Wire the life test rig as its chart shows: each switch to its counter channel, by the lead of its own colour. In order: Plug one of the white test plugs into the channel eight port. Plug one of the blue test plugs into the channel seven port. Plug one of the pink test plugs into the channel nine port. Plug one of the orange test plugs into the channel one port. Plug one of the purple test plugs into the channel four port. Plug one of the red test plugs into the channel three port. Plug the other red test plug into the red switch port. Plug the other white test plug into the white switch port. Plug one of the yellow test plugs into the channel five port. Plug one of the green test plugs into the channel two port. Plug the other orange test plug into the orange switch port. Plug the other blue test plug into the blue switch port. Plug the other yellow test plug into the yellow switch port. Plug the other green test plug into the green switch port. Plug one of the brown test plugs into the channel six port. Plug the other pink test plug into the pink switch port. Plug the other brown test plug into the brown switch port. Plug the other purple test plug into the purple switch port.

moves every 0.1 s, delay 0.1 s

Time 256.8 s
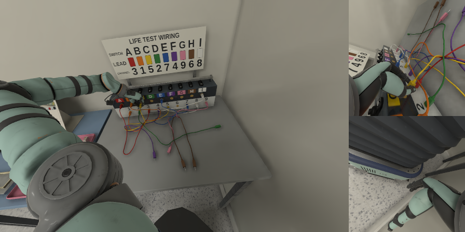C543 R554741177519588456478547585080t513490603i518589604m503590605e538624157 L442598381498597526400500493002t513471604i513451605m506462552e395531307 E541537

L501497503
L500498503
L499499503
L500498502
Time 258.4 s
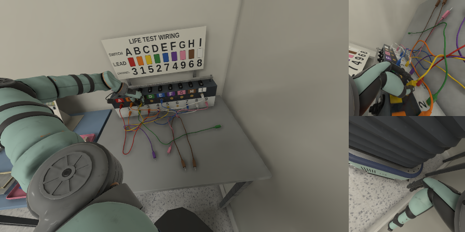C543 R554741177519588456478547585080t513490603i518589604m503590605e537624157 L442598383499596527400500493000t512470604i518451605m506462552e396531309 E541537

Lt505493498
Lt506491498i500507498
Lt505489497i501508497
Li501509497
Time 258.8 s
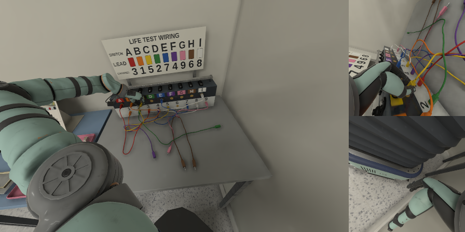C543 R554742177519588456478547585080t513490603i518589604m503590605e537624157 L442597383499594534400501495002t514471605i513451605m506462552e394531307 E541537

L499498500501500500500t501485495i502514495m500501501
Lt501474488i505525488m500501502
L498499501t503464478i508535477
L498499504i509535476m499500500
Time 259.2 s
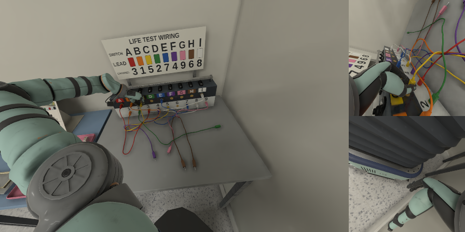C543 R554742177519588456478547585080t513490603i518589604m503590605e537624157 L442597383499594534400501495000t516469604i513451605m506463554e394531306 E541537

L498499507i509536475
L498499508
L498500508t497468481i509537475
L498500508t492473485i508535477m500500499
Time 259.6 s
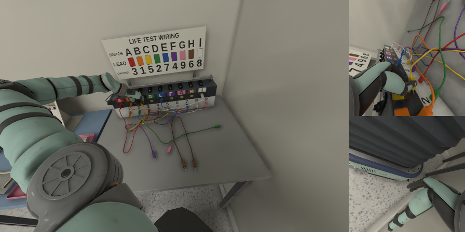C543 R554742177519588456478547585080t513490603i518589604m503590605e537624157 L441598386499594534400501495000t524464602i513451605m505463553e395531308 E541537

L498499506t488481491i507530483m500499498
L499498503t483489496i504521490
Lt488487495i504519491
L502497498t489482492i505522489
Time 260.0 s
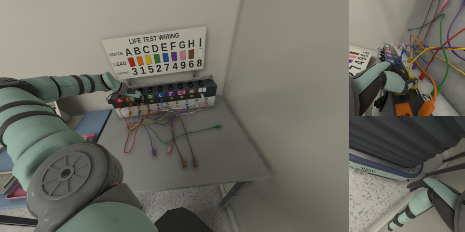C543 R554742177519588456478547585080t513490603i518589604m503590605e537624157 L441598388499594534400501495000t528464602i514453605m505462552e397531310 E541537

L504497496t489478489i505526486m500500501
L503497496t490475486i506529482
Lt489482491i505524487
Lt487489496i503517492
